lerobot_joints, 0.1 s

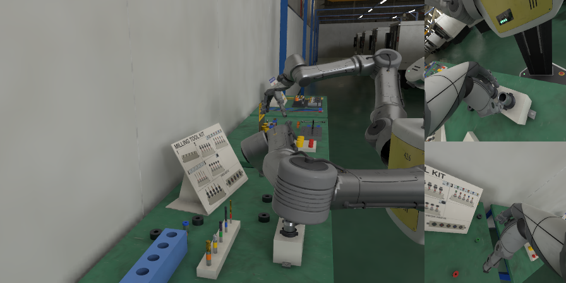R joints 46 132 -43 122 89 -66 71, 432 -625 329, -1 0 -100, 66 -75 -1, 104, tips 9 -10 133, 25 112 135, 7 113 135, -11 113 131. L joints 89 44 -69 119 127 -67 -53, 427 -19 149, 0 0 -100, 76 64 0, 37, tips 14 -25 134, 26 -79 135, 7 -78 135, -11 -43 71. Torso joints 681. Base. Camera 553 1002 627, 9 -96 -25, -100 -9 -2
{"right_j1.pos": 45.6, "right_j2.pos": 131.9, "right_j3.pos": -43.1, "right_j4.pos": 122.1, "right_j5.pos": 89.1, "right_j6.pos": -65.9, "right_j7.pos": 70.8, "right_grip.pos": 100, "right_thumb_x.pos": 8.8, "right_thumb_y.pos": -10.0, "right_thumb_z.pos": 133.1, "right_index_x.pos": 24.9, "right_index_y.pos": 112.2, "right_index_z.pos": 134.9, "right_middle_x.pos": 6.5, "right_middle_y.pos": 112.7, "right_middle_z.pos": 135.3, "right_ring_x.pos": -11.4, "right_ring_y.pos": 113.1, "right_ring_z.pos": 131.3, "left_j1.pos": 88.5, "left_j2.pos": 44.3, "left_j3.pos": -69.2, "left_j4.pos": 119.2, "left_j5.pos": 126.5, "left_j6.pos": -66.6, "left_j7.pos": -52.6, "left_grip.pos": 36, "left_thumb_x.pos": 14.5, "left_thumb_y.pos": -25.4, "left_thumb_z.pos": 133.5, "left_index_x.pos": 25.6, "left_index_y.pos": -79.3, "left_index_z.pos": 135.0, "left_middle_x.pos": 6.5, "left_middle_y.pos": -77.9, "left_middle_z.pos": 134.8, "left_ring_x.pos": -10.6, "left_ring_y.pos": -43.5, "left_ring_z.pos": 70.8, "t1.pos": 681.4, "forward.pos": 0.0, "left.pos": 0.0, "turn_left.pos": 0.0}

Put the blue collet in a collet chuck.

{"right_j1.pos": 45.5, "right_j2.pos": 131.8, "right_j3.pos": -43.1, "right_j4.pos": 122.1, "right_j5.pos": 88.9, "right_j6.pos": -65.8, "right_j7.pos": 70.9, "right_grip.pos": 100, "right_thumb_x.pos": 8.8, "right_thumb_y.pos": -9.9, "right_thumb_z.pos": 133.1, "right_index_x.pos": 24.9, "right_index_y.pos": 112.2, "right_index_z.pos": 134.9, "right_middle_x.pos": 6.5, "right_middle_y.pos": 112.7, "right_middle_z.pos": 135.4, "right_ring_x.pos": -11.4, "right_ring_y.pos": 113.0, "right_ring_z.pos": 131.4, "left_j1.pos": 91.4, "left_j2.pos": 45.1, "left_j3.pos": -68.5, "left_j4.pos": 115.8, "left_j5.pos": 127.6, "left_j6.pos": -65.4, "left_j7.pos": -47.3, "left_grip.pos": 29, "left_thumb_x.pos": 14.4, "left_thumb_y.pos": -27.7, "left_thumb_z.pos": 133.1, "left_index_x.pos": 25.6, "left_index_y.pos": -77.0, "left_index_z.pos": 135.1, "left_middle_x.pos": 6.6, "left_middle_y.pos": -76.0, "left_middle_z.pos": 134.8, "left_ring_x.pos": -10.6, "left_ring_y.pos": -43.6, "left_ring_z.pos": 70.6, "t1.pos": 682.3, "forward.pos": 0.0, "left.pos": 0.0, "turn_left.pos": 0.0}
